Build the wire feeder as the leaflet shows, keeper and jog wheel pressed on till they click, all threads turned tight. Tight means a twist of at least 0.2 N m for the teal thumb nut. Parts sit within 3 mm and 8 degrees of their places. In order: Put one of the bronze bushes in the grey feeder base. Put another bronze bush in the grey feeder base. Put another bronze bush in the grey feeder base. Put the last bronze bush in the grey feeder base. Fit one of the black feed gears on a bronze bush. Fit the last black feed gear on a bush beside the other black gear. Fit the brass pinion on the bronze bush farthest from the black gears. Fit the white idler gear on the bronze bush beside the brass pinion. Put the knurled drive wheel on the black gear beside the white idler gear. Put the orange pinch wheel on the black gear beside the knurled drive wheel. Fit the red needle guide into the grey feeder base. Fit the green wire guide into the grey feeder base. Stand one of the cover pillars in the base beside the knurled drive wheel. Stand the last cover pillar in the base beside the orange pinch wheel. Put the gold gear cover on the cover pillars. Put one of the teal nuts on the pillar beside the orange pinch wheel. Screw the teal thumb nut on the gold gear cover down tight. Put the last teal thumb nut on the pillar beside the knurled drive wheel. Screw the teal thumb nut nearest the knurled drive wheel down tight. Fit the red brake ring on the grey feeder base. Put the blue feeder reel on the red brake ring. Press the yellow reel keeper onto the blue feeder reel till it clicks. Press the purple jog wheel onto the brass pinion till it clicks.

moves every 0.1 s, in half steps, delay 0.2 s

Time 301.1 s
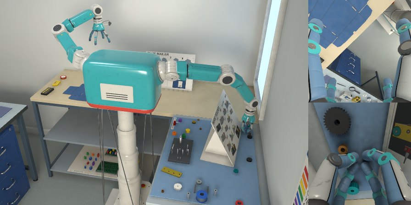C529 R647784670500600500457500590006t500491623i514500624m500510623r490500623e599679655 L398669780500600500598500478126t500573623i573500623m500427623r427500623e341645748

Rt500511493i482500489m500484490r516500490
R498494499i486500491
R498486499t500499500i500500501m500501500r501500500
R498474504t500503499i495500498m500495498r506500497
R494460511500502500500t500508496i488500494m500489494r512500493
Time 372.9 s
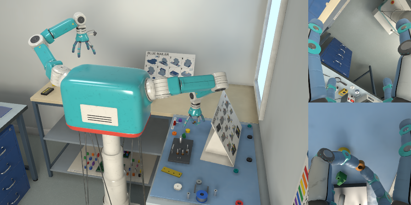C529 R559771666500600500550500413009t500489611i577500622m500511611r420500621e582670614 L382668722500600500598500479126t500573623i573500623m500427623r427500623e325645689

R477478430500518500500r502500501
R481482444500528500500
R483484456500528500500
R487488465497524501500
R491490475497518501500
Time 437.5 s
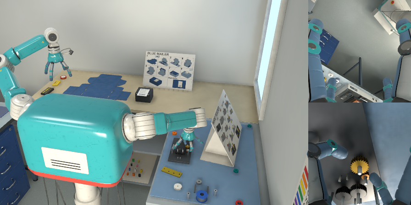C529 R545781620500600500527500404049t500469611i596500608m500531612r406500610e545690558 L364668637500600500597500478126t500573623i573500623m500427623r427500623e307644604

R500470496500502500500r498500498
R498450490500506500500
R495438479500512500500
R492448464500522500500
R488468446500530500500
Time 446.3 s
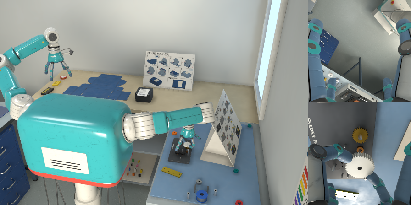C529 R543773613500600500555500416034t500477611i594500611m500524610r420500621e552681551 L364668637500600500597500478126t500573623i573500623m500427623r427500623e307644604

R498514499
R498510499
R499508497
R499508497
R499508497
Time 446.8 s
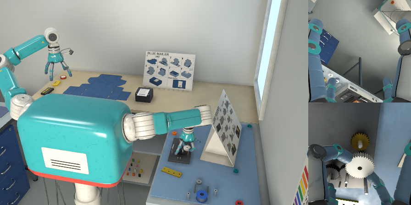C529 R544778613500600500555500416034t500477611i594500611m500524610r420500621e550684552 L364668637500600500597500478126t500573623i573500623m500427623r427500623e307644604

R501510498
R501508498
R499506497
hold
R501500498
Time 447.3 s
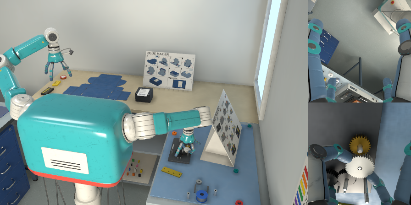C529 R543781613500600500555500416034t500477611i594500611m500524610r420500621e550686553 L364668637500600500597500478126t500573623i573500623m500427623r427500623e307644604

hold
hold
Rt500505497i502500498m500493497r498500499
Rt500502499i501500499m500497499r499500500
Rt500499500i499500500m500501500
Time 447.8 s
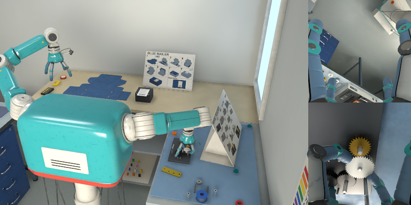C529 R544781613500600500555500416034t500477611i594500611m500524610r420500621e550686553 L364668637500600500597500478126t500573623i573500623m500427623r427500623e307644604

Rt500498500m500502500
Rt500497500i501500499m500503500
Rt500497500m500503500r501500501
R498496499t500497500i504500497m500502500r498500499
Rr498500499
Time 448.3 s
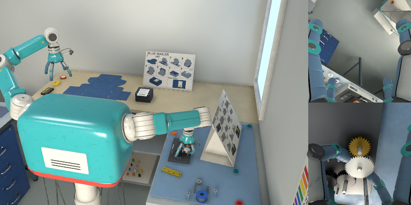C529 R544782613500600500555500416039t500474611i591500613m500527610r419500620e550686553 L364668637500600500597500478126t500573623i573500623m500427623r427500623e307644604

Rr496500498
Ri503500498r494500496
R500494500i502500498r490500493
R500484500r492500494
R499474497i502500498m500501501r495500496
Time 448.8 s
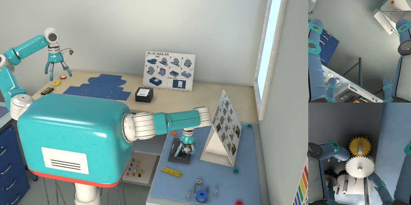C529 R544781613500600500555500416043t500472611i594500610m500528611r416500618e550686553 L364668637500600500597500478126t500573623i573500623m500427623r427500623e307644604

R503464490500492500500i503500497r493500494
R508458481500484500500
R512460473500476500500e520464475
R516464461500472500500i502500498
R518470437499482502500
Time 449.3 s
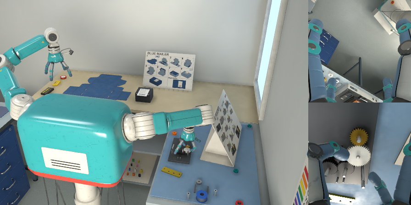C529 R545772609500600500564500423044t500472611i594500611m500529611r405500610e554679549 L364668637500600500597500478126t500573623i573500623m500427623r427500623e307644604

R518478415r499500499
R514490401500512500500i502500498
R509498398500526500500
R508504400500530500500
R509510403499530502500i502500498
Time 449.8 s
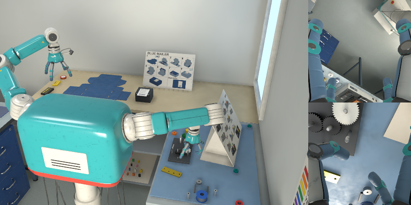C529 R549768587500600500563500422044t500472611i593500612m500529611r404500608e561670530 L364668637500600500597500478126t500573623i573500623m500427623r427500623e307644604

R509516403499528502500
R510520404500524500500i502500498
R510522413500520500500i505500496
R507520427500516500500
R508518443498512499500
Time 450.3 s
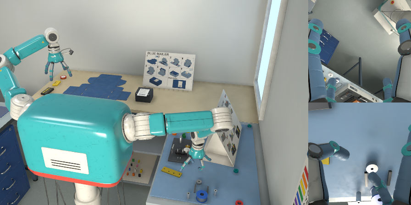C529 R552773563500600501544500410044t500472611i591500613m500529611r404500608e564666514 L364668637500600500597500478126t500573623i573500623m500427623r427500623e307644604

R505512460499508502500
R502506479
R500500491500500500500
hold
hold
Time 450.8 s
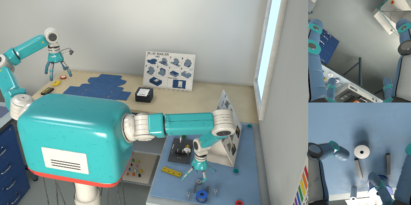C529 R554777552500600500536500407044t500472611i596500609m500529611r404500608e564665509 L364668637500600500597500478126t500573623i573500623m500427623r427500623e307644604

R502508501t500503501m500496500e501502512
R504522502t500503500m500496499r501500501
R504532502t500503500m500497500r500500501
R503534499t500503499m500496498
R502528501t500499500m500499500
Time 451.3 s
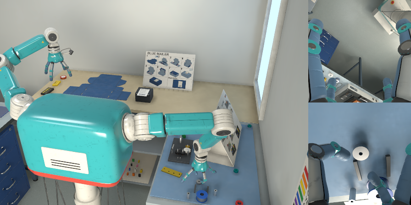C529 R554780552500600500536500407038t500474611i596500609m500526611r404500609e564668512 L364668637500600500597500478126t500573623i573500623m500427623r427500623e307644604

R500520500t500500501
R500512500t500500501r499500499
R498506499r498500498
hold
hold
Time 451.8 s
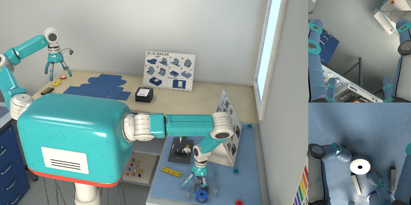C529 R554787553500600500537500407036t500475612i596500609m500524611r405500610e564672515 L364668637500600500597500478126t500573623i573500623m500427623r427500623e307644604

R501498498
hold
Rt500504499m500496500
Rt500505499m500495500
Rt500505500
Rt500503500m500495500
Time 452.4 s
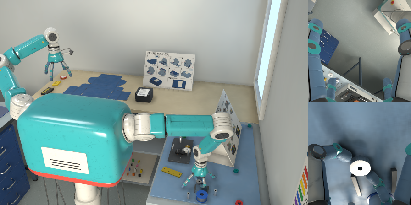C529 R554787553500600500536500407032t500478611i596500609m500523611r405500610e564672515 L364668637500600500597500478126t500573623i573500623m500427623r427500623e307644604

Rt500498500m500495500
Rt500500499m500496498r499500499
Rt500504497i498500502m500493495r501500501
Rt500507496i495500505m500492494r504500504
Ri493500506r506500505
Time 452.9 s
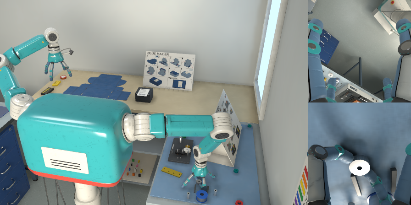C529 R554787553500600500536500407025t500480611i595500610m500518610r406500611e564672515 L364668637500600500597500478126t500573623i573500623m500427623r427500623e307644604

R500490500t500507496m500491495r506500505
R498482499t500507497i495500504r505500504
R498468499i495500504r504500503
R494456499500498500500i496500503
R472452497500492500500
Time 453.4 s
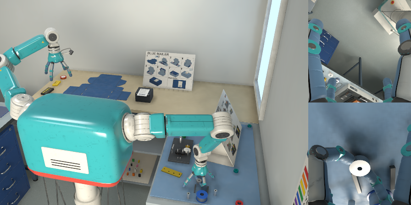C529 R554784553500600500537500407024t500481611i588500616m500518610r413500616e564670513 L364668637500600500597500478126t500573623i573500623m500427623r427500623e307644604

R446454494500488500500
R431452497500500500500
R424448503500514500500
R426452504500514500500
R436460505499508502500
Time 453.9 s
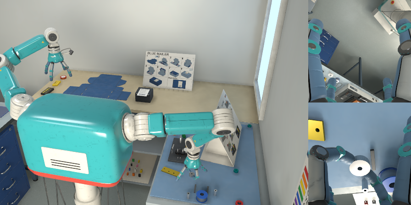C529 R540771552500600500537500407024t500481611i585500617m500518611r415500617e564664510 L364668637500600500597500478126t500573623i573500623m500427623r427500623e307644604

R452470506499500502500
R467480503500494500500
R481488501
hold
hold
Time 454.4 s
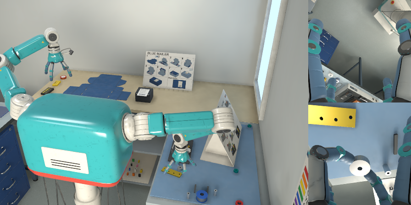C529 R528764554500600500536500407024t500481611i585500617m500518611r415500617e564663511 L364668637500600500597500478126t500573623i573500623m500427623r427500623e307644604

hold
L498498499 B503500499
B513500499
B526500498
B538500498
B548500498
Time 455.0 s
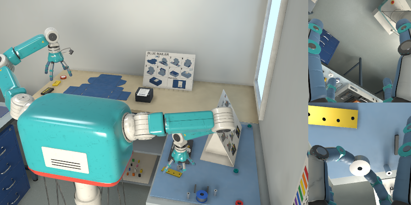C529 R529764556500600501536501407024t500481611i585500617m500518611r415500617e565663517 L364668639500600500597500477126t500573623i573500623m500427623r427500623e308644611

B555500498
B559500498
B560500498
B557500498
B551500498
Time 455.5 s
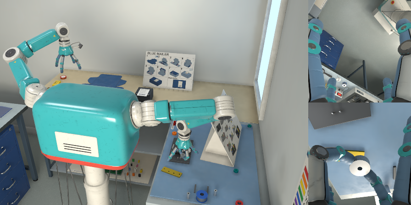C529 R536764584500600500535500406024t500481611i585500617m500518611r415500617e572663544 L372669669500600500597500477126t500573623i573500623m500427623r427500623e316644640

B542500499
B530500500
B516500501
hold
hold
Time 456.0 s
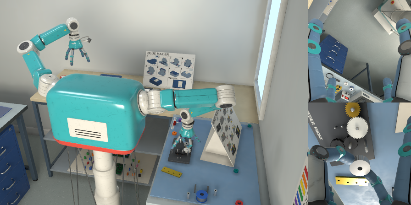C529 R542764605500600500534500406024t500481611i585500617m500518611r415500617e577663562 L379669692500600499597500476126t500573623i573500623m500427623r427500623e321644660

hold
hold
hold
hold
hold
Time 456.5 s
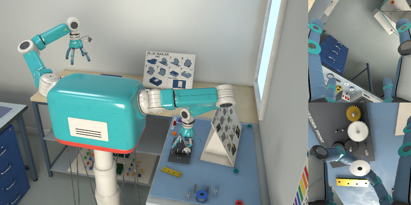C529 R542764606500600500534500406024t500481611i585500617m500518611r415500617e577663563 L379669692500600500597500476126t500573623i573500623m500427623r427500623e321644660

hold
hold
hold
R490494502500496500500
R479494502500494500500
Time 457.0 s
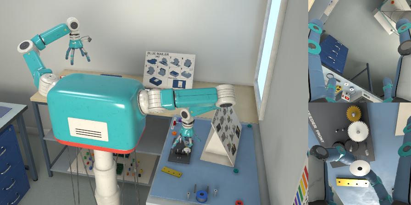C529 R542764606500600500535500406024t500481611i585500617m500518611r415500617e577663563 L379669691500600500597500476126t500573623i573500623m500427623r427500623e321644660

R477506506
R478518509500500500500
R486514506
R496504500500502500500
hold
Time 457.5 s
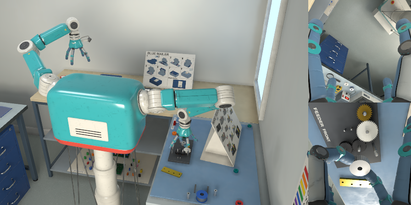C529 R537767607500600500537500407024t500481611i585500617m500518611r415500617e577668567 L379669691500600500597500476126t500573623i573500623m500427623r427500623e321644660

R501496498
R500498500
R501506498
R502516496
R504522497
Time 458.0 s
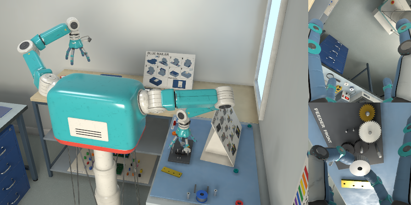C529 R537768607500600500536500407024t500481611i585500617m500518611r415500617e577668567 L379669691500600500597500476126t500573623i573500623m500427623r427500623e321644660

R504524497
R502520496
R501514498
R501510498
R500508500
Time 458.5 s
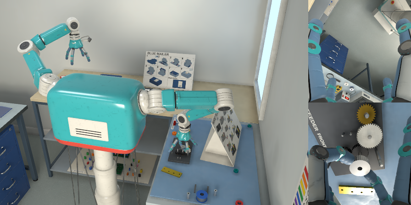C529 R537773607500600500536500407024t500481611i585500617m500518611r415500617e577672568 L379669691500600500597500476126t500573623i573500623m500427623r427500623e321644660

R498508499
R498510499
R501514498
R501516498
R501510498
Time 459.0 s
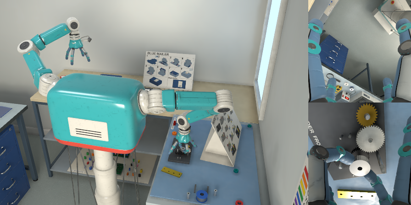C529 R537777607500600500536500407024t500481611i585500617m500518611r415500617e576675569 L378669691500600500597500476126t500573623i573500623m500427623r427500623e321644660

R500504500
hold
hold
hold
R501498498t500503498m500495497
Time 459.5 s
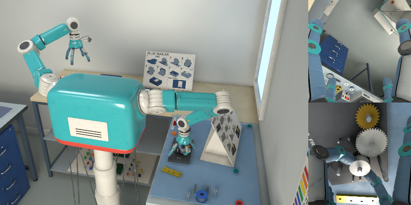C529 R537779607500600500536500407024t500481611i585500617m500518611r415500617e576677570 L378669691500600500597500476126t500573623i573500623m500427623r427500623e321644660

Rt500500499m500499500
Rt500498500m500501500
Rt500497500m500503500
Rt500496500m500504500
Rt500495500i503500498m500506500r497500498
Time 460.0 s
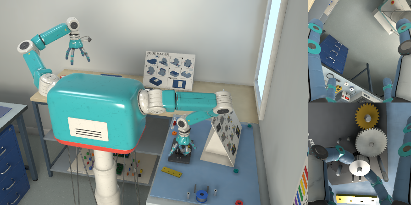C529 R538779607500600500536500407027t500479611i585500617m500519611r415500617e576677570 L378669691500600500597500476126t500573623i573500623m500427623r427500623e321644660

Ri505500496r495500496
Rm500504500r493500494
Rr494500495
Ri509500493r494500495
Rr495500496
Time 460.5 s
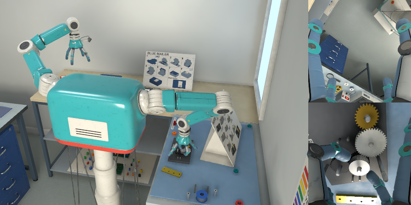C529 R538779607500600500536500407039t500474611i587500616m500526611r412500615e576677570 L378669691500600500597500476126t500573623i573500623m500427623r427500623e321644660

R500496500r496500497
R500490500i503500497
R498478499i502500498r497500497
R495468504500494500500i502500498r497500497
R491464513500484500500r497500497
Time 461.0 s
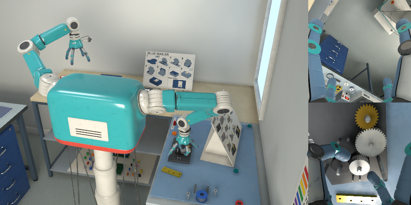C529 R538777607500600500536500407039t500474611i593500611m500526611r408500612e577675569 L379669691500600500597500476126t500573623i573500623m500427623r427500623e321644660

R484466532500478500500r494500495
R476468555500476500500i503500497e493498548
R471474575500488500500i503500497r497500497
R471482593500506500500r498500498
R473492601500518500500i502500498
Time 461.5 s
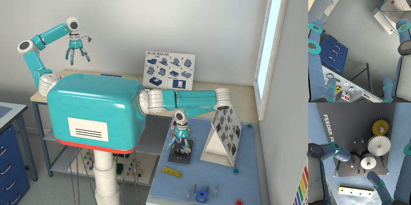C529 R533770617500600500550500414039t500474611i594500610m500526611r405500609e575673578 L378669691500600500597500476126t500573623i573500623m500427623r427500623e321644660

R478500604500516500500r497500497
R486510605500506500500
R495522601501492498500e463528573
R502528593503482499500i502500498r498500498e462524566
R506528580502476501500
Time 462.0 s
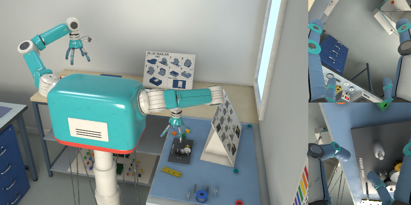C529 R528770645500600499543500410039t500474611i594500611m500526611r406500610e567681599 L378669691500600500597500476126t500573623i573500623m500427623r427500623e321644660

R509526561500476500500
R509518545503480499500i502500498
R504510527503488499500
hold
R502498501500498500500i502500498
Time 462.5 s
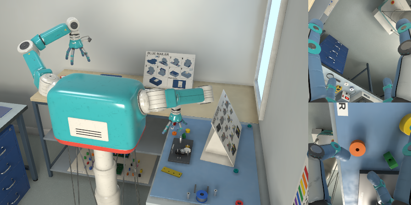C529 R529777663500600500559500420039t500474611i592500612m500526611r406500611e560687609 L378669691500600500597500476126t500573623i573500623m500427623r427500623e321644660

hold
Ri502500498
hold
R496502498t500502500i505500495m500498499r498500498
R491512495t500504499i504500497m500494498r499500499
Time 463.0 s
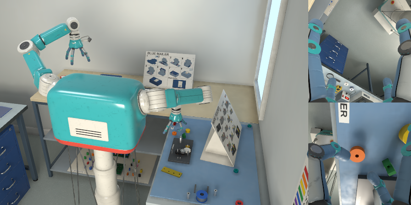C529 R529777664500600500561500421039t500474611i591500613m500526611r406500611e560687609 L378669691500600500597500476126t500573623i573500623m500427623r427500623e321644660

R490522493t500502499i506500495m500498499r498500498
R494528495t500504499i503500497m500495498r499500499
R497528496t500499501i503500497m500502501r497500497
R496522498
R499514497m500503502
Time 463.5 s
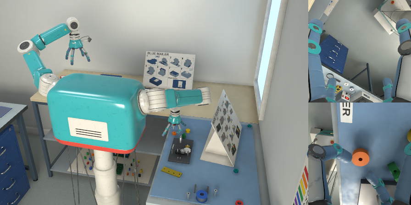C529 R528783663500600499561500420031t500478610i594500610m500522609r407500612e558691610 L378669691500600500597500476126t500573623i573500623m500427623r427500623e321644660

R501508498
R499504497
hold
hold
hold
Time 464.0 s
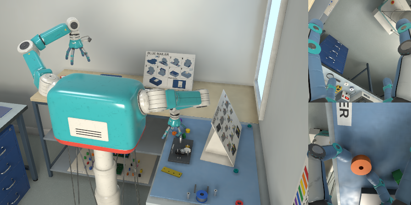C529 R528787663500600499561500420036t500475611i596500609m500525611r407500612e557693610 L378669691500600500597500476126t500573623i573500623m500427623r427500623e321644660

R500498500
Rt500505500m500496500
Rt500506500m500495500
Rm500495500
Rt500504500m500495500
